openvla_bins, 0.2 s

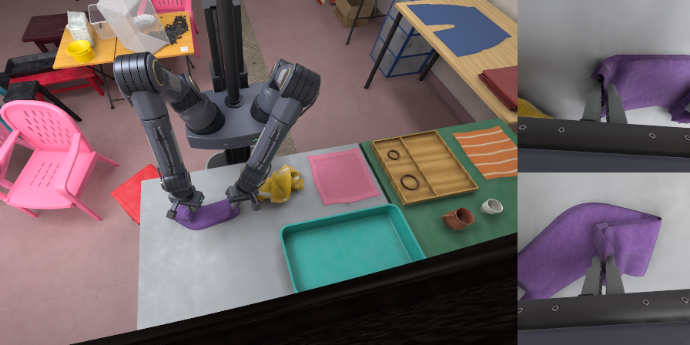R -255 137 968, -1 51 86, -98 -18 10, 5. L -93 131 1000, -33 57 75, -88 11 -46, 6. Base. Camera 951, 1 -51 -86

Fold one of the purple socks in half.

133 132 135 128 126 125 0 128 128 128 128 128 128 14 128 128 128
